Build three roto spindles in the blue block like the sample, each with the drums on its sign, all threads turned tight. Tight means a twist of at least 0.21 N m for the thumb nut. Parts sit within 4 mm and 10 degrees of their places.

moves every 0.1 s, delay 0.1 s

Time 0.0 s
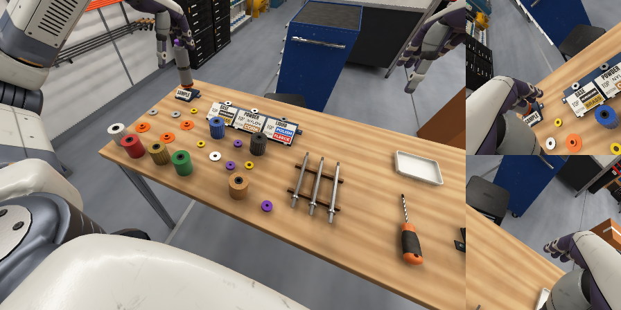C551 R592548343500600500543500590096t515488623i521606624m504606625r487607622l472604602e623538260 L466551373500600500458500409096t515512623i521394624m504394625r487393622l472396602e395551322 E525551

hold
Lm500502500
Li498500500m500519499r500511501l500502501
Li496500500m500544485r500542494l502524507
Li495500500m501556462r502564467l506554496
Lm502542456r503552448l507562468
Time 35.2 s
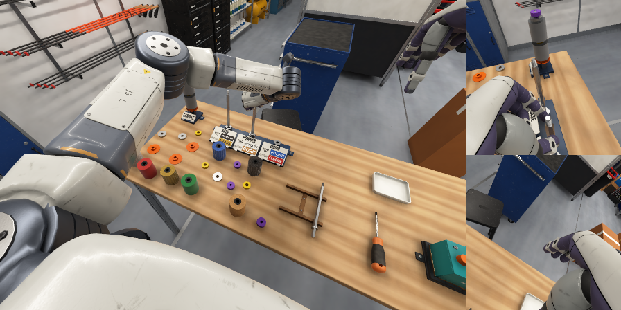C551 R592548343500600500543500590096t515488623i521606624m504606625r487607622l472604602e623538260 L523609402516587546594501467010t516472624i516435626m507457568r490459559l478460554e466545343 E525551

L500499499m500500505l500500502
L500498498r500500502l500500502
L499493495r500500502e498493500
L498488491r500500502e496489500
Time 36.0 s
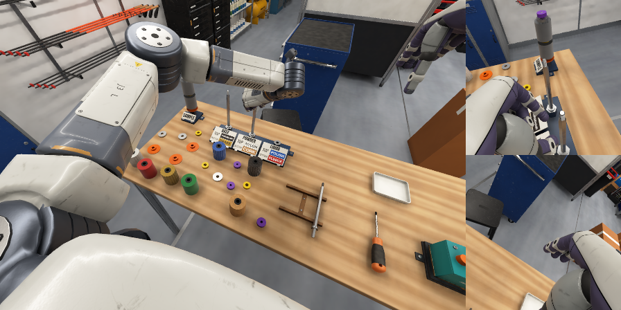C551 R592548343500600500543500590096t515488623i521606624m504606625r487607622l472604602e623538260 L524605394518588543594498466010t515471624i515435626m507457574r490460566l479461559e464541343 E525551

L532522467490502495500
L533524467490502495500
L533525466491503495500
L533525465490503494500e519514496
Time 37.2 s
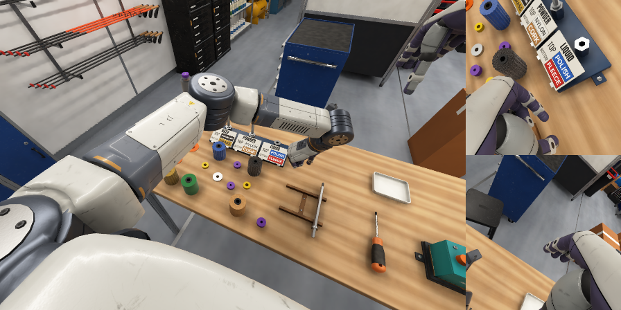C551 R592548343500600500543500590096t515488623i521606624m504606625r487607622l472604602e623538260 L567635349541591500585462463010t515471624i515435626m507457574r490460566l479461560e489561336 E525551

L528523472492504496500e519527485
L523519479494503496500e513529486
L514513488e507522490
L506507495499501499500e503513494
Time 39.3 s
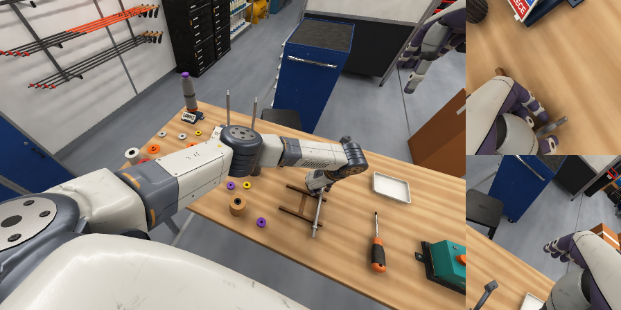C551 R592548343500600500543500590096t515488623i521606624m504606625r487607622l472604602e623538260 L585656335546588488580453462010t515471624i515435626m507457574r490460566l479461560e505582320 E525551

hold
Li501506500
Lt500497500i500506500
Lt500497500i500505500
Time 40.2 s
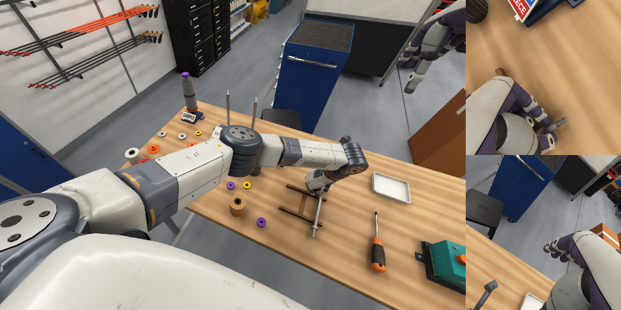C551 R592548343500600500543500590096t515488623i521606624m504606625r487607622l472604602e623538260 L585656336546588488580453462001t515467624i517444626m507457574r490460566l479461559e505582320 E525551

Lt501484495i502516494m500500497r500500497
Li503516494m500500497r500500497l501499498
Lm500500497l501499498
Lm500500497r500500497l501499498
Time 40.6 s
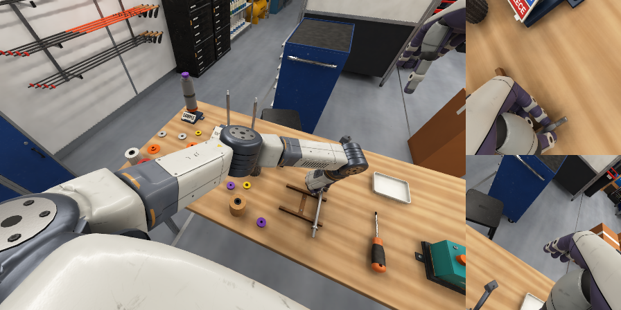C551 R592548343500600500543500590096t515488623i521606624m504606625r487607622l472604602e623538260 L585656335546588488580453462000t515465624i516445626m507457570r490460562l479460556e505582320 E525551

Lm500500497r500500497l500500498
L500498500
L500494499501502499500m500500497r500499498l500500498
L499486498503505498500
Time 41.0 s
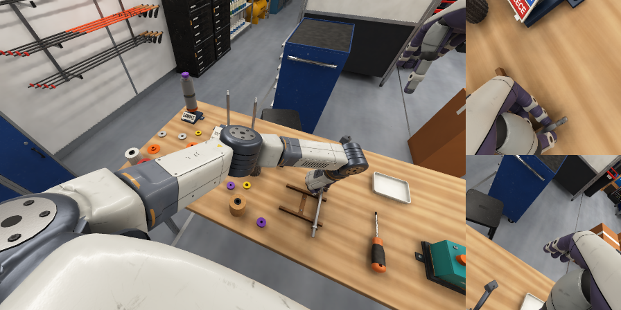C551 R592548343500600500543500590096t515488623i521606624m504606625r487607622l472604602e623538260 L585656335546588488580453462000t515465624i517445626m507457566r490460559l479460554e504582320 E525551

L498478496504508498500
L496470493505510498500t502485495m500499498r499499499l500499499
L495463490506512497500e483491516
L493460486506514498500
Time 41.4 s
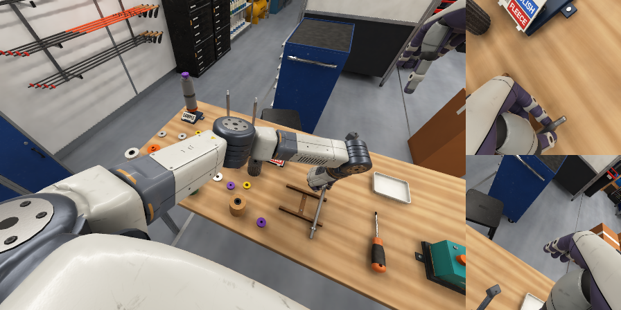C551 R592548343500600500543500590096t515488623i521606624m504606625r487607622l472604602e623538260 L584649334547588488575453453000t515465624i517445626m507457564r490459558l479460552e500579325 E525551

L492459481507515499500m500499500r500499499l500499499
L490460477508514499500
L488462473509514500500
L486466469509514502500
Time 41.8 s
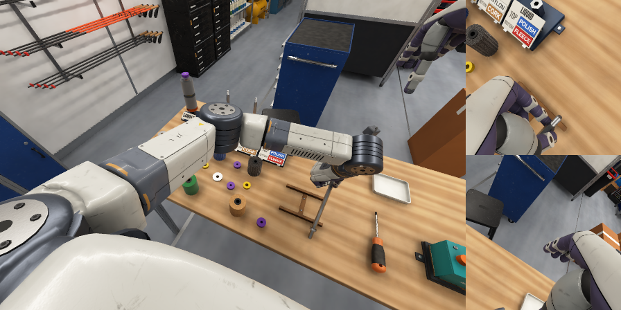C551 R592548343500600500543500590096t515488623i521606624m504606625r487607622l472604602e623538260 L581630326547588488561458433000t515465624i517445626m507455563r490458556l478458551e494573331 E525551

L485469466510514504500e506477502
L485471464511513505500e510477499
L486473464512512506500e515478495
L487471467512510507500e520472491
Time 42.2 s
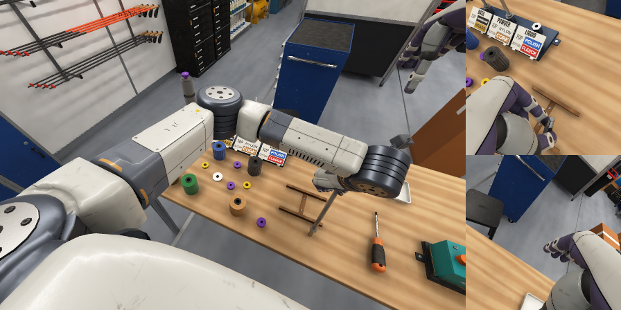C551 R592548343500600500543500590096t515488623i521606624m504606625r487607622l472604602e623538260 L574616312541591493547472416000t515465624i517445626m507455563r490458556l478458551e494564333 E525551

L490467472511508507500e520467490
Re500499500 L493465483509506506500t505485495r500499500e515468491
L494464494508505505500e508467494
L493467507507504503500e497468500
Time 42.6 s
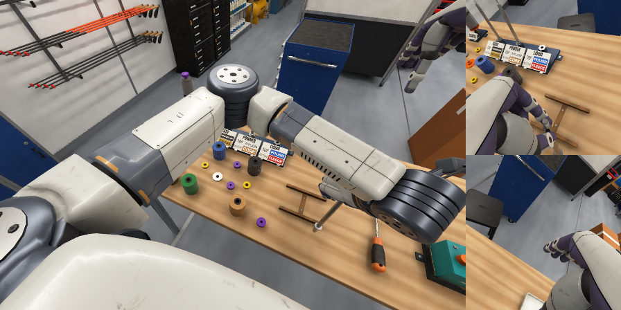C551 R592548343500600500543500590096t515488623i521606624m504606625r487607622l472604602e623538260 L569603301532595503537491408000t514465624i517445626m507455563r490458556l478458551e501552329 E525551

L492475520505503502500e486476507
L489485531503503500500e475476512
L487491540502503499500e466476516
L484497546502503498500e461487518
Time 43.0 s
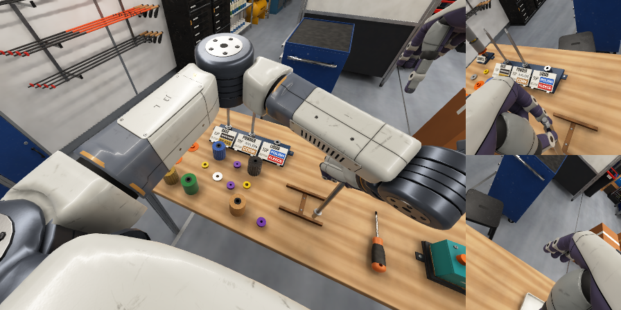C551 R592548343500600500543500590096t515488623i521606624m504606625r487607622l472604602e623538260 L565592309530595510533499405001t516466624i517445626m507455563r490457556l478458551e496540331 E525551

L482501548501502497500e457498519
L481503549501502496500e454502518
L481503550501503496500e453503515
L482503549501503497500
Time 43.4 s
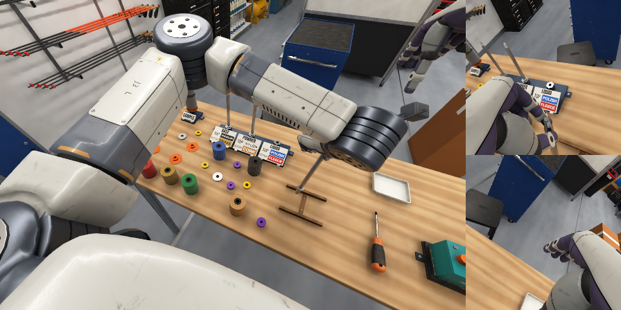C551 R592548343500600500543500590096t515488623i521606624m504606625r487607622l472604602e623538260 L558592329534593510529500404001t516466624i517445626m507455563r490457556l478458551e478537339 E525551

L482503549501502497500
L482503549501502497500
L482503549501502497500
L482503549501503496500
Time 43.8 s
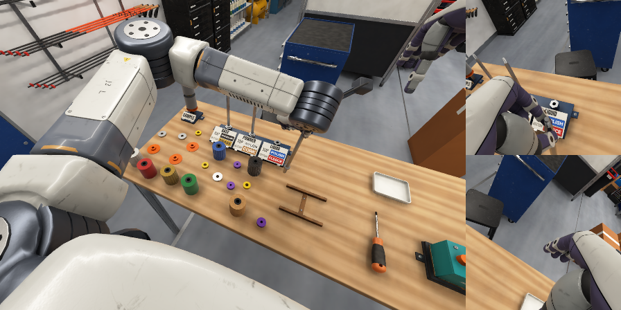C551 R592548343500600500543500590096t515488623i521606624m504606625r487607622l472604602e623538259 L551594350539592510525500403001t516466624i517445626m507455563r490457556l478458551e460540343 E525551

L482503549501503496500
L483503548501502496500
L484503547501502497500
L489503542501502497500e485506499
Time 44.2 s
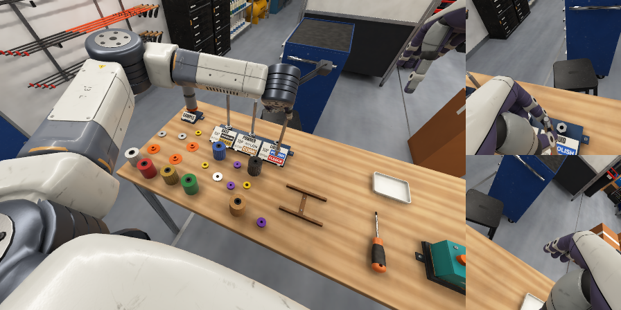C551 R592548343500600500543500590096t515488623i521606624m504606625r487607622l472604602e623538259 L544595371544589509521499402001t516466624i517445626m507455563r490457556l478458551e445544344 E525551

L496504534501501497500e493502499
L502506525501501498500
L508505517
L510504511
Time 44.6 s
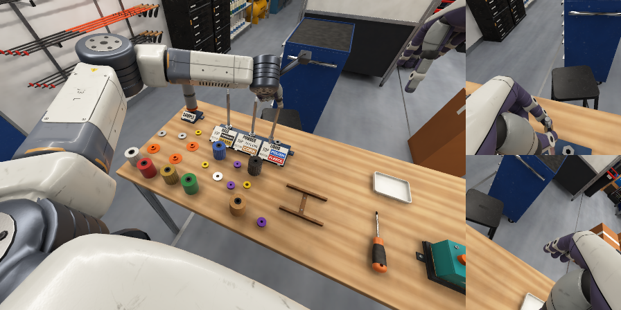C551 R592548343500600500543500590096t515488623i521606624m504606625r487607622l472604602e623538260 L541596385547588509519500402001t516466624i517445626m507455563r490457556l478458551e442546343 E525551

L509504504
L506502501
hold
hold
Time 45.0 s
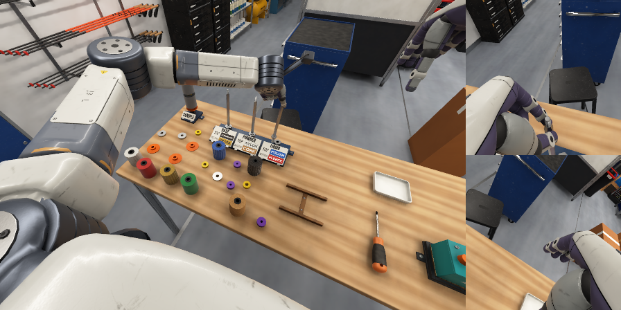C551 R592547343500600500543500590096t515488623i521606624m504606625r487607622l472604602e623537260 L545598389547588509519500402001t516465624i517445626m507455563r490457556l478458551e445547344 E525551

hold
L501499501
L504500502
L507501503
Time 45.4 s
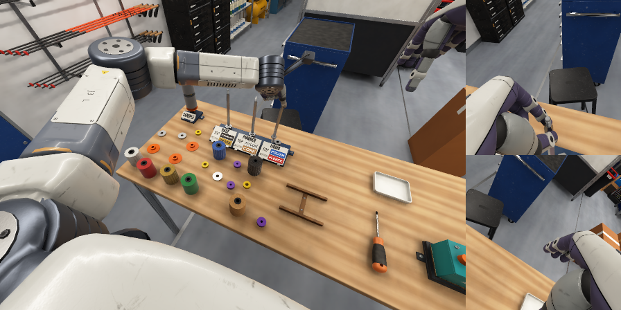C551 R592547343500600500543500590096t515488623i521606624m504606625r487607622l472604602e623537260 L545598389547588509519500402001t516465624i517445626m507455563r490457556l478458551e446547344 E525551

L509502504
L509502504
L507502504
L505501502
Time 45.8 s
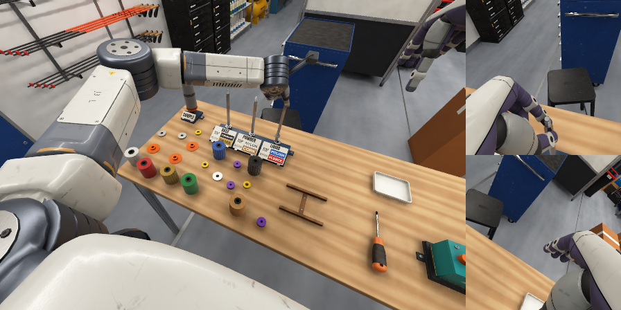C551 R592547343500600500543500590096t515488623i521606624m504606625r487607622l472604602e623537260 L548599391547588509519500402001t516466624i517445626m507455563r490457556l478458551e449548344 E525551

L503501501
hold
hold
L500499500
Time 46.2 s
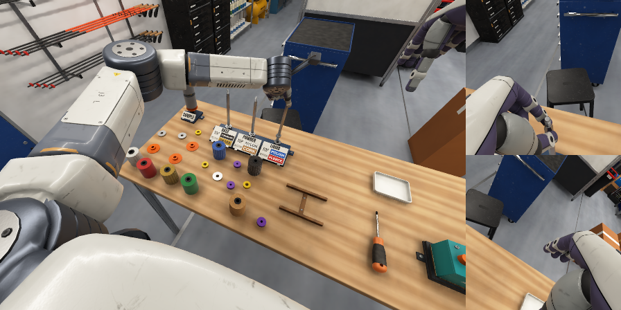C551 R592547343500600500543500590096t515488623i521606624m504606625r487607622l472604602e623537260 L550600392547588509519500402001t516466624i517445626m507455563r490457556l478458551e451548344 E525551

hold
hold
L501501500
L502503500
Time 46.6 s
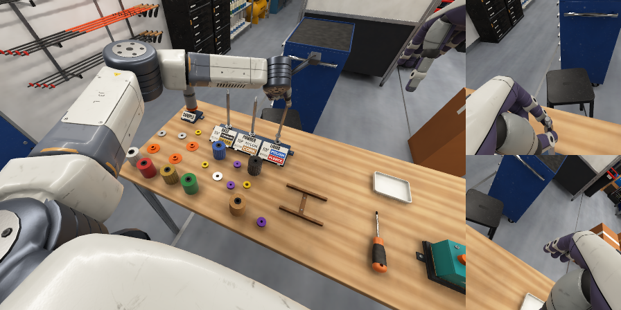C551 R592547343500600500543500590096t515488623i521606624m504606625r487607622l472604602e623537260 L550600392547588509519500402001t516466624i517445626m507455563r490457556l478458551e451548344 E525551

L502505500
L501505500
hold
hold
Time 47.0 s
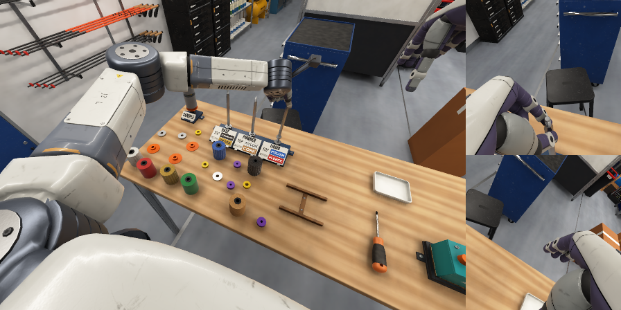C551 R592547343500600500543500590096t515488623i521606624m504606625r487607622l472604602e623537260 L551602392547588509519500402001t516465624i517445626m507455563r490457556l478458551e452549344 E525551

hold
L498500498
L497502496
L496506495
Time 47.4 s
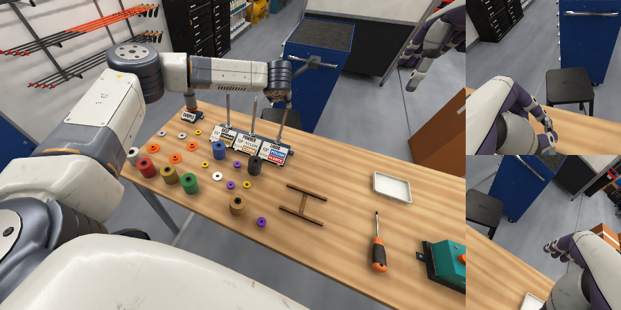C551 R592547343500600500543500590096t515488623i521606624m504606625r487607622l472604602e623537260 L550602391547588509519500402001t516466624i517445626m507455563r490457556l478458551e452550344 E525551

L497509496
L498511498e499501500
L499511499
L500508500
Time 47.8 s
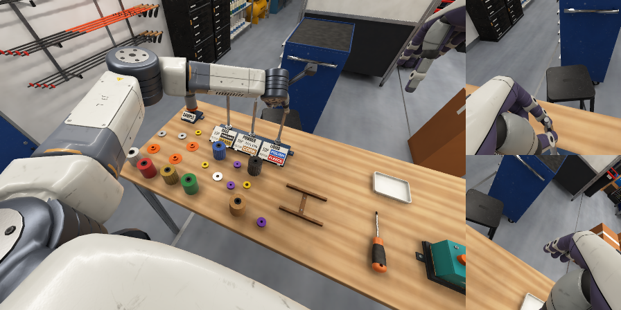C551 R592548343500600500543500590096t515488623i521606624m504606625r487607622l472604602e623538260 L550607390547588509519500402001t516466624i517445626m507455563r490457556l478458551e451552344 E525551

L500505500
hold
hold
Li502514494
Lt502490497i500506498
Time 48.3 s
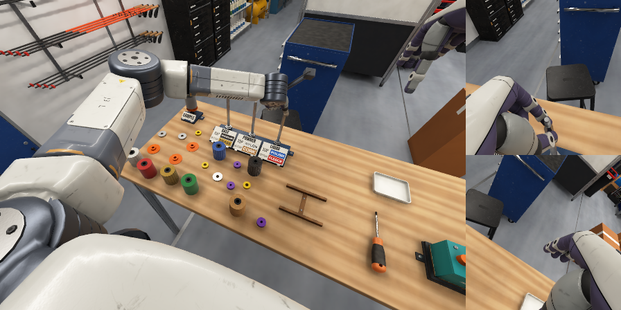C551 R592548343500600500543500590096t515488623i521606624m504606625r487607622l472604602e623538260 L549609390547588509519500402001t516466624i517445626m507455563r490457556l478458551e451552344 E525551

Lt501508502i498485503m500501503r500501501
L500500500t499528503i497464502m500502505r500502503l501502502
Lt498539501i498458499m499501508r500502508l501501503
Lt498538497i500469497m500500504r500500506l501502507
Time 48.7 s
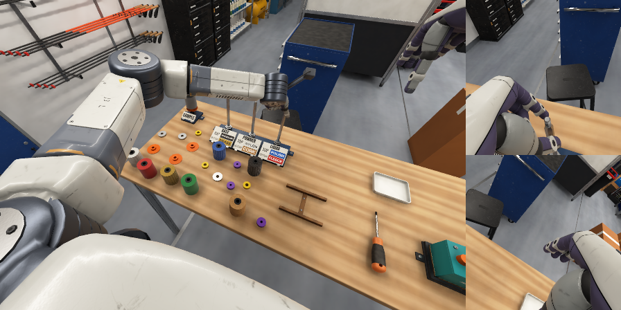C551 R592548343500600500543500590096t515488623i521606624m504606625r487607622l472604602e623538260 L549609390547588509519500402027t516481627i515421629m507456567r490459558l478459552e451552344 E525551

Lt500524495i501481495m500500506r500501503
Lt500512497r500500502
Lr500500502l500501502
Lr500500502
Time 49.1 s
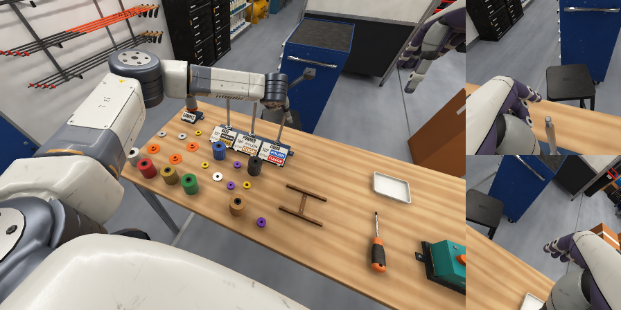C551 R592548343500600500543500590096t515488623i521606624m504606625r487607622l472604602e623538260 L549609390547588509519500402069t515512623i515399625m507457573r490459564l479460558e451552344 E525551

Lr500500502
L499499499t500491501i500508500r500501501l500500501
L497496499t500488501i500511500
L493491499t500486501
L489486497t500489497i500510490
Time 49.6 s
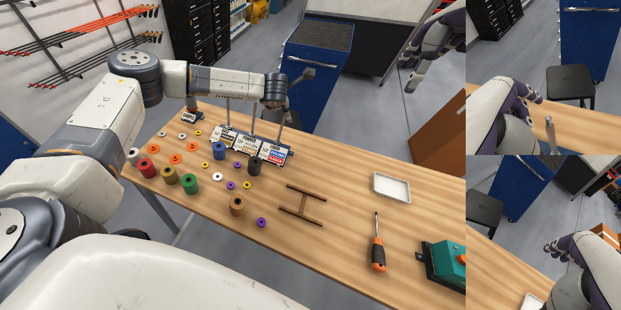C551 R592548343500600500543500590096t515488623i521606624m504606625r487607622l472604602e623538260 L549609390547588509519500402063t515508624i515403626m507457574r490460566l479461559e450552344 E525551

L485484490t500488490i500512482
L481486480t501487483i501511484
L477493472i501509491e477494497
L472502472500499501500t501490491i501503498e474498496
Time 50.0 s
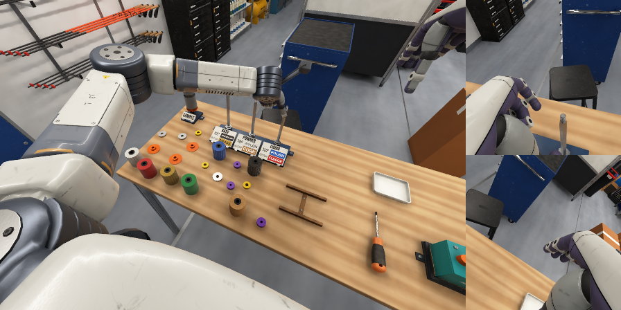C551 R592548343500600500543500590096t515488623i521606624m504606625r487607622l472604602e623538260 L544603387547588509519500402037t515491619i515420613m507457574r490460566l479461560e443550344 E525551

L465511479t500497497i501504500e469502493
L458519492499498501500t500497499i500502500e462506491
L454523503t500500499i500502499e461509489
L452524508499499501500t500496499i500504498m500500499r500500499l500500498e460508486
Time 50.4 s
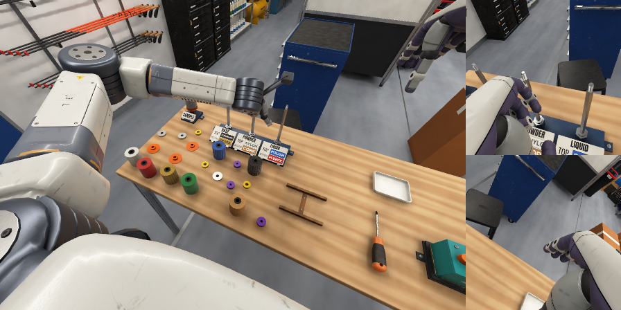C551 R592547343500600500543500590096t515488623i521606624m504606625r487607622l472604602e623538260 L528605377546588510521501402025t516481607i517427608m507457574r490460566l479461560e429549341 E525551

L451526507500499501500t500499500i500501500m499500500r500500501l501500500e462508484
L450525507500499501500t500498500i501503500m500500499r500500499l500500499
L452524507499499501500t500500501i500498501m500500501r500500501l500500501
L452525507499498501500t500499500
